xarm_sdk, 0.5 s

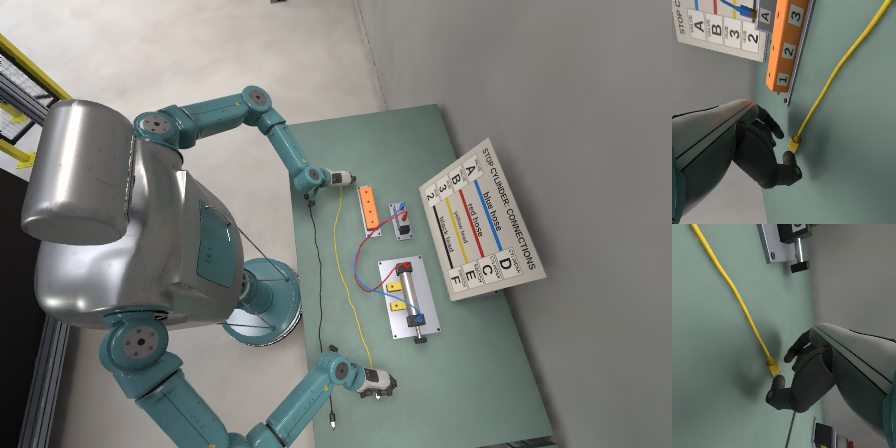R 506 -437 16, 2 -58 -82, 100 3 0, 14, tips 18 26 106, 17 68 108, 7 43 74. L 502 292 16, 5 57 -82, -100 9 0, 14, tips 17 -26 106, 17 -68 108, 6 -43 74. Base. Camera 445 -296 1006, 1 38 -93, 99 -14 -4
right.set_servo_cartesian([506.1, -437.0, 15.8, 179.9, 35.2, 91.6])
right.set_gripper_position(126)
right.move_thumb(17.7, 26.4, 106.1)
right.move_index(17.4, 67.8, 107.9)
right.move_middle(6.5, 43.3, 74.0)
left.set_servo_cartesian([502.1, 292.3, 16.0, -179.7, 35.0, -94.7])
left.set_gripper_position(125)
left.move_thumb(17.5, -26.5, 106.4)
left.move_index(17.3, -67.8, 107.5)
left.move_middle(6.3, -43.3, 74.2)
base.move(0.0, 0.0, 0.0)

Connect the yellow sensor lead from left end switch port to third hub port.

right.set_servo_cartesian([505.7, -436.5, -2.4, 179.9, 35.2, 91.7])
right.move_thumb(17.6, 26.4, 106.0)
right.move_index(17.4, 68.2, 107.7)
right.move_middle(6.5, 43.3, 73.2)
left.set_servo_cartesian([501.8, 293.2, -1.8, -179.6, 34.9, -94.7])
left.move_thumb(17.5, -26.6, 106.4)
left.move_index(17.0, -68.3, 107.4)
left.move_middle(6.3, -43.4, 73.5)
base.move(-0.2, 0.0, 0.0)
